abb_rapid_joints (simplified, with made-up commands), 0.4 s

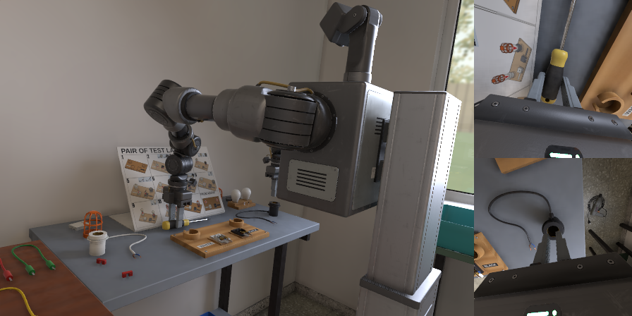R joints 107 45 -123 110 -66 4 -27, 487 -340 97, 0 0 -100, -1 -100 0, 13. L joints 95 5 -127 74 -56 14 -109, 586 109 22, 0 0 -100, -100 2 0, 33. Torso joints 743. Base. Camera -284 787 403, 66 -74 -12, -73 -67 9
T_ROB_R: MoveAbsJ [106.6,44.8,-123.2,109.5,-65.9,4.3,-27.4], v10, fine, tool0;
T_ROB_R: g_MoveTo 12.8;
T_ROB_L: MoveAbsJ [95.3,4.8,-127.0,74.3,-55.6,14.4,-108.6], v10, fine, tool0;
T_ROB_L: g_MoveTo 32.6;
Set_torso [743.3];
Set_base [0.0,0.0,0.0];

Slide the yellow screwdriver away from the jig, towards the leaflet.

T_ROB_L: MoveAbsJ [95.1,4.7,-127.0,74.2,-55.5,14.3,-108.6], v10, fine, tool0;
T_ROB_L: g_MoveTo 47.6;
